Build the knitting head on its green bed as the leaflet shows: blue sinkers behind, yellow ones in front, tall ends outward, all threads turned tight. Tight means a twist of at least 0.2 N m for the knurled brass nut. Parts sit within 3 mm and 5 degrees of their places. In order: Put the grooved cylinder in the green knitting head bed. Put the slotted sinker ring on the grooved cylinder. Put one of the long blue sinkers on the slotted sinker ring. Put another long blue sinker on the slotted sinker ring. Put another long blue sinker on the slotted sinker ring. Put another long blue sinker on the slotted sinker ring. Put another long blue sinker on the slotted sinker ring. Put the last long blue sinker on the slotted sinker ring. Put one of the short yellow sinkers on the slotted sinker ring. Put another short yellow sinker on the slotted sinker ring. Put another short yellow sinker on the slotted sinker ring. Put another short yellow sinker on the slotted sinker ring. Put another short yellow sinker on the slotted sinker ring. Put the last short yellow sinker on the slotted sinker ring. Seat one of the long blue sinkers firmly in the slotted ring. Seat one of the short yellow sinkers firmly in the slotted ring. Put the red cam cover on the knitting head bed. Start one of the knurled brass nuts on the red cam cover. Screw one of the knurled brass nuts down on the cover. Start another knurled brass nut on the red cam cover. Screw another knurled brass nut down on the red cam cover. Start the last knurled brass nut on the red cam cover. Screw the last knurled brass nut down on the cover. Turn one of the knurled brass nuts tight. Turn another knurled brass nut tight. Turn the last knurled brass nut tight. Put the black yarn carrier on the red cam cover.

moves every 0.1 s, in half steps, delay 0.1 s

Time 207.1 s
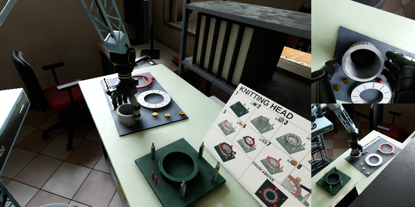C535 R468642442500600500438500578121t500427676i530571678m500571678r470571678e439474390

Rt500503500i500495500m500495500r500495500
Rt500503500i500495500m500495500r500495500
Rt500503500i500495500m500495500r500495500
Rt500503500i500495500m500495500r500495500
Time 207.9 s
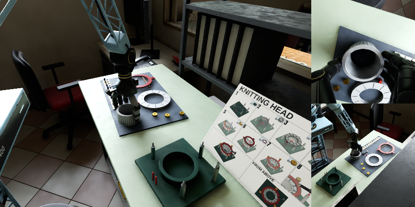C535 R468642442500600500438500578112t500431676i530560678m500566678r470560678e439474390

Ri500499500r500495500
Rr500495500
Rt500513500i500495500m500494500
Rt500525500i500489500m500488501r500490500
R501496498t500534498i500484499m500484500r500485499
R502474496i500484499r500484499
R505448491t500532498i500482499m500482500r500482499
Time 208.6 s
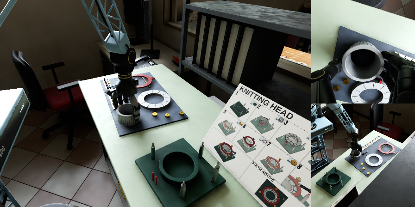C535 R468642442500600500438500578108t500434676i530558678m500564678r470556678e439474389

R522424468501504498500
R541416440500508500500
R559430416500510500500
R569450401500510500500
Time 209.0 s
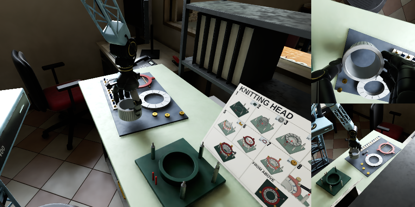C535 R472630436500600500440500580107t500434676i530557678m500564678r470556678e434466379

R572464396500510500500
R572466396499512502500
R572464396498512499500
R572464396498512499500
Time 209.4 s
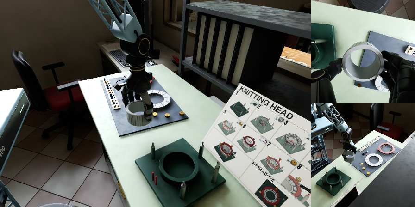C535 R486621416500600501446499584107t500434676i530557678m500564678r470556678e434462364

R572464396500512500500
R573464394500512500500
R573464394498512499500
R571464398498512499500
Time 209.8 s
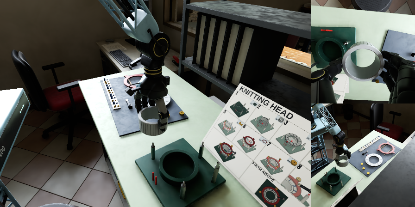C535 R501615394500600501453499588107t500434676i530557678m500564678r470556678e434461351

R571466398498512499500
R571472398500510500500
R564504407500510500500
R553544424500508500500
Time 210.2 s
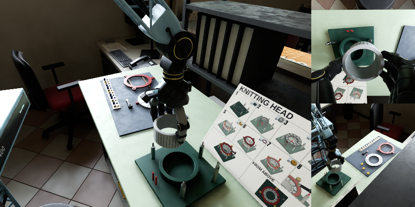C535 R516608373500600500460500592107t500434676i530557678m500564678r470556678e435462341

R531576455498506499500
R511582483
R499566502
R498546504
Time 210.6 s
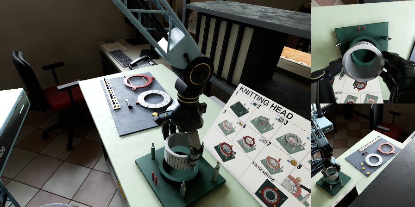C535 R523621362500600500464499593107t500434676i530557678m500564678r470556678e445470337

R499522502
hold
hold
hold
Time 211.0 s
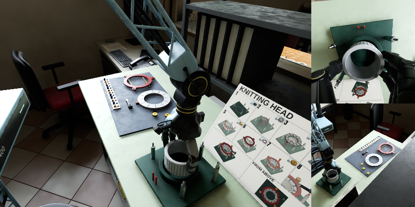C535 R523628363500600500464500593107t500434676i530557678m500564678r470556678e449473338

hold
R499500502
R496504503
R496508503502500501500
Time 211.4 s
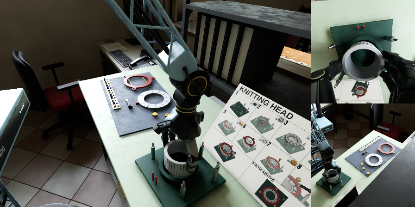C535 R523628363500600500464500593107t500434676i530557678m500564678r470556678e449473338

R497508501
R499508502
R498508504
R499508502
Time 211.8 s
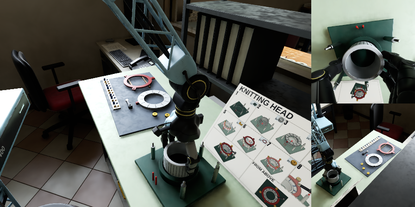C535 R522631363500600501464499593107t500434676i530557678m500564678r470556678e450474338

R498508499
R498508499
R498510499
R500508500
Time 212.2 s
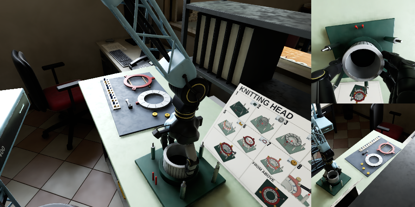C535 R522633363500600501464499593107t500434676i530557678m500564678r470556678e452475338

R500508500
R500508500
R498508499
R498508499
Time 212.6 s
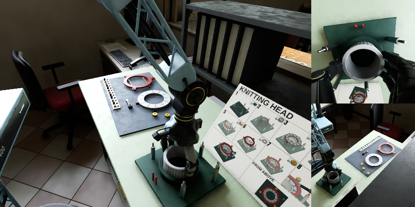C535 R522636363500600501464499593107t500434676i530557678m500564678r470556678e453476338

R500508500
R500508500
R500508500
R498508499
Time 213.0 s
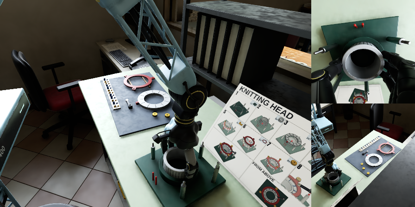C535 R522638363500600501464499593107t500434676i530557678m500564678r470556678e454478339

R500508500
R500504500
hold
hold
R500496500
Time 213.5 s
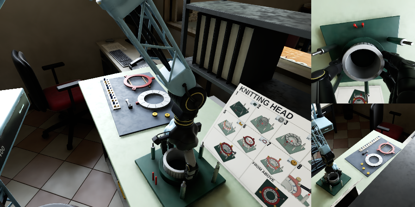C535 R522639363500600500464500593107t500434676i530557678m500564678r470556678e455479339

hold
R500498500
hold
R500500500t500523500i500487500m500488501r500487500
Rt500507500i500496500m500496500r500496500
Rt500499500i500501500m500501500r500501500
hold
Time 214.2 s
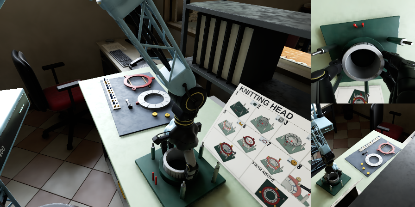C535 R522639363500600501464499593109t500433676i530558678m500565678r470557678e455479339

Ri500501500m500501500r500501500
Rt500499500i500501500m500501500r500501500
Rt500497500i500503500m500503500r500503500
Rt500495500i500510500m500507500r500510500
Rt500493500i500513500m500509500r500514500
Rm500508500
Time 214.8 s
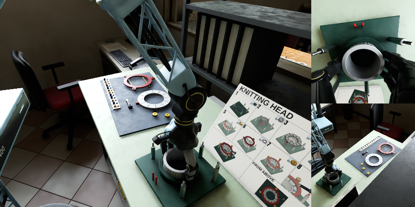C535 R522639363500600501464499593116t500429676i530562678m500569678r470561678e455479339

Rt500497500i500505500m500504500
Rm500500501
Rm500498500
Rm500497500
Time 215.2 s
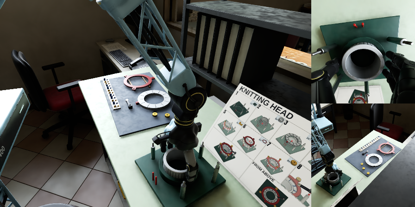C535 R522639363500600501464499593128t500425676i530572678m500576678r470572678e455479339

R500496500
R500476500
R499448502t500501500
R496414512
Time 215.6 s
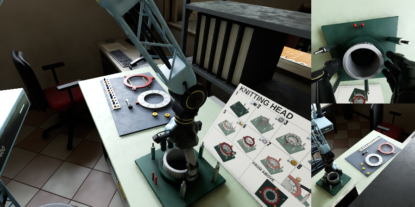C535 R523636363500600501464499593125t500425676i530572678m500573678r470572678e454478339

R492404532
R486428572499502502500
R480468608
R479502627499502502500
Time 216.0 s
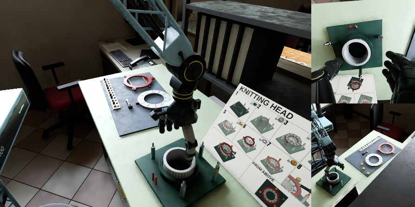C535 R520620373500600501465499594124t500425676i530572678m500573678r470572678e445469341

R476516628498504499500
R474520627
R476520628500502500500
R478520629500502500500
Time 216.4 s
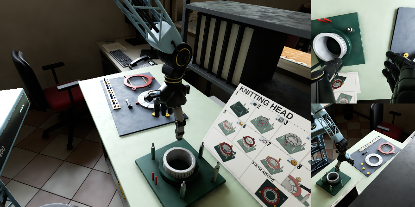C535 R516623399500600499467501594124t500425676i530573678m500573678r470572678e446470356

R476520628500504500500
R473518629
R474518627499502497500
R477520626499502497500
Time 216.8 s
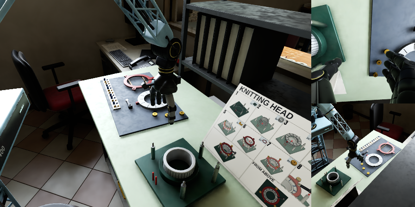C535 R511627425500600499469501595124t500425676i530573678m500573678r470572678e448475371

R476520628500504500500
R476520628
R476520628501502498500
R474520627499502497500
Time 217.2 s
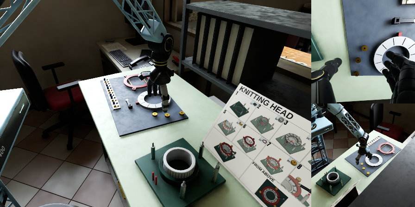C535 R506631451500600498471502596124t500425676i530573678m500573678r470572678e449482388

R476518624
R479516609500502500500
R484516589
R488520560501502498500
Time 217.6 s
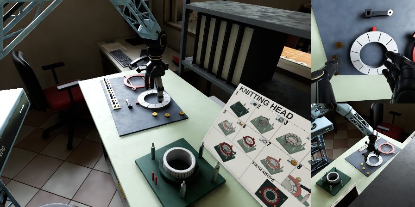C535 R502635475500600497473503596124t500425676i530573678m500573678r470572678e448491404

R494522533
R498514512
hold
hold
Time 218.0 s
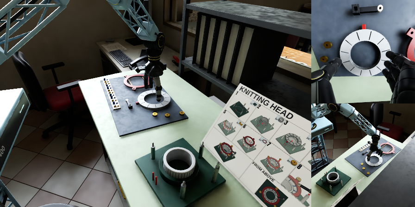C535 R500639482501600497473503596124t500426676i530573678m500573678r470572678e448497410

hold
R501500498t500499500i500501500
Rt500491499i500509499m500508499r500509499
Rt500478495i500524494m500524494r500525494
Rt500462485i500537486m500538486r500536487
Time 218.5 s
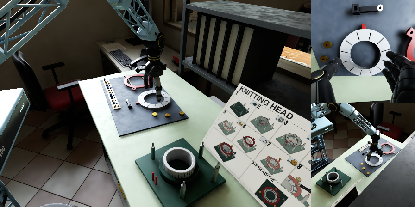C535 R500639482501600497473503596132t500422675i530577678m500577678r470577678e448496410

Rt500465483i500532485m500532485r500537483
Rt500475486i500525487m500525487
R500500500t500487491i500513492m500513492
Rt500493495
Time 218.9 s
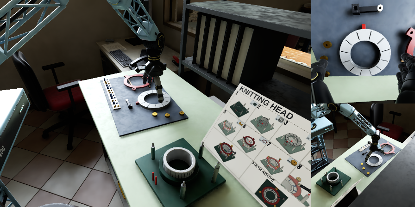C535 R500639482501600497473503596152t500386661i530615662m500615662r470616662e448496410

Rt500495497
R500504500t500500501i500498501m500498501r500498501
R499520497i500499501m500499501r500499500
R497538496t500508506i500496503m500496503r500496503
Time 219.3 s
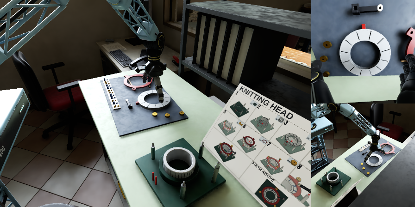C535 R500639482501600497473503596152t500381657i530617661m500618660r470618661e448497410

R497550496t500501501i500498501m500498501r500498501
R499552497
R499544497t500498498
R500532496
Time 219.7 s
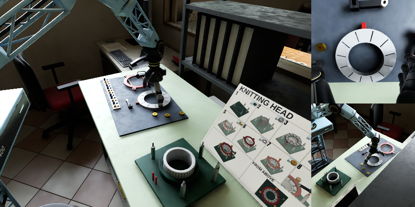C535 R500648481501600497473503596152t500384660i530614663m500615662r470614663e450502412

R502520492
R504510488
R503504490
hold
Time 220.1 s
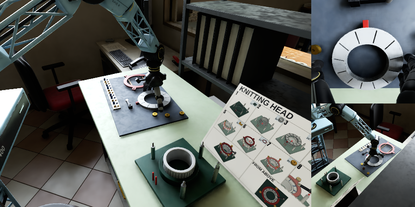C535 R501653480501600497473503596152t500383659i530614662m500615662r470614662e451504413

hold
Rt500502502i500498501r500498501
Rt500505505i500494504m500499500r500494504
Rt500509507i500491506m500499500r500491506
Rt500511509i500500499m500501500r500489508
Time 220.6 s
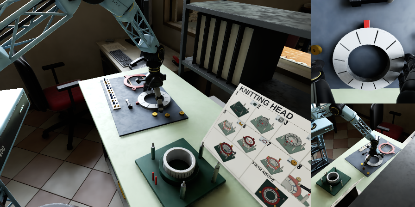C535 R501653480501600497473503596152t500385661i530612664m500615662r470612664e451504413

Rt500512509i500502498m500501499r500503498
Rt500512509
Rt500512508i500502499
Rt500506503i500496503m500498502r500490506
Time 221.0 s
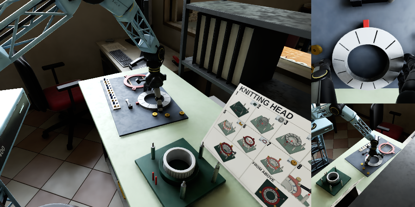C535 R501653479501600497473503596152t500397670i530612663m500615662r470612664e452504413

Rt500513505i500491505m500494504r500485509
Rt500522508i500487508m500489507r500481511
Rt500523508i500488507m500489507r500482509
Rt500523508i500488506m500489506r500482509
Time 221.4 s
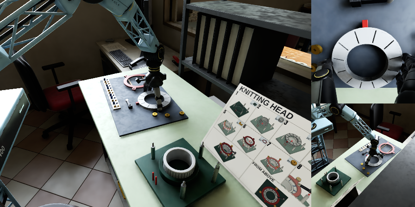C535 R501652480501600497473503596152t500404673i530607666m500612664r470607668e451504413

Rt500524508i500487506r500482509
Rm500489505
Ri500489506m500490505
Rt500525509
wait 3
R501502498
hold
R501500498
R501498498
R500496500
R500494500
R500492500
R500490500
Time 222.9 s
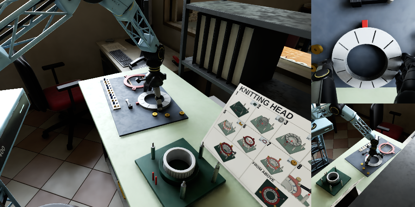C535 R501652480501600497473503596152t500404674i530607667m500610665r470606669e451503413

R500488500
R498486499
R498486499
hold
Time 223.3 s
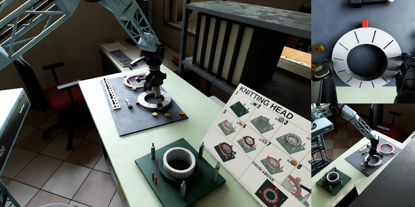C535 R501651480501600497473503596152t500404674i530606667m500610665r470606669e451503412

hold
R500492500
R500490500
R501486498
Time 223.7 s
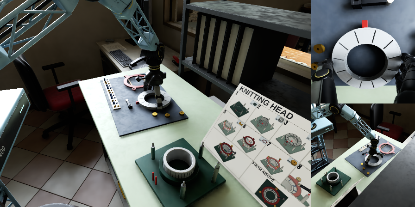C535 R501650480501600497473503596152t500404674i530606667m500610665r470606669e451502412

R501476494
R502460483
R507454458502498501500t500526509i500490505m500491505r500484508
R513458430
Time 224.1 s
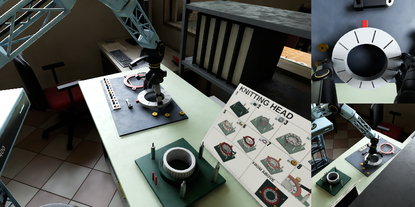C535 R501646478501600497473503596152t500404674i530606667m500610665r470606669e450499410

R518466403499496502500
R520466392500496500500
R520466388500496500500
R521466386500496500500
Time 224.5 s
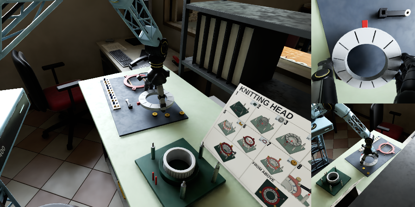C535 R504639461501600497471503596152t500405674i530607667m500610665r470606669e450490398

R523466385499496502500
R522466387499496502500
R522466387499496502500
R520466388499496502500
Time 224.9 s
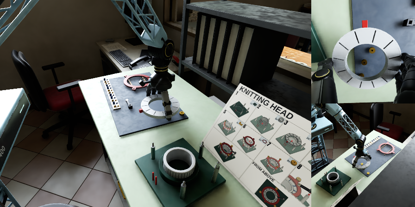C535 R509633438501600498468502595152t500405674i530607667m500610665r470606669e450481383

R521466386499496502500
R521466386500496500500
R522468387500496500500
R522466389500496500500
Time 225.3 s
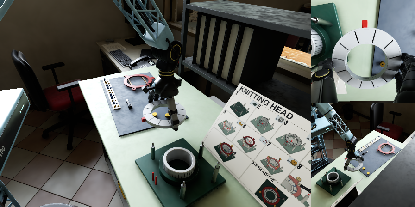C535 R513627415501600498464502593152t500405674i530607667m500610665r470606669e448474367

R521466389497496501500
R520466388497496501500
R521468386t500527509i500491505
R521468386500498500500
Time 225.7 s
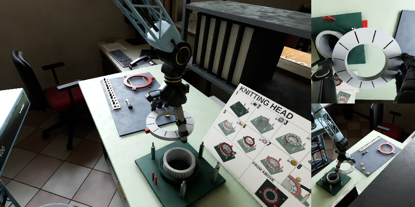C535 R517621392501600497461503592152t500405674i530607667m500610665r470606669e445469354

R520474388500496500500
R519484397500496500500
R516514420
R512544445499498502500
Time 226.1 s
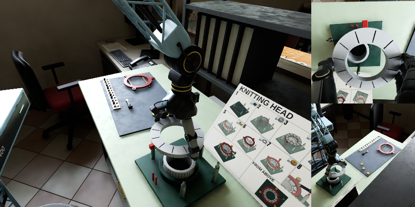C535 R521617369502600498458503591152t500405674i530607667m500611665r470607669e443467341

R505558473
R501554489
R499538497
R498526499
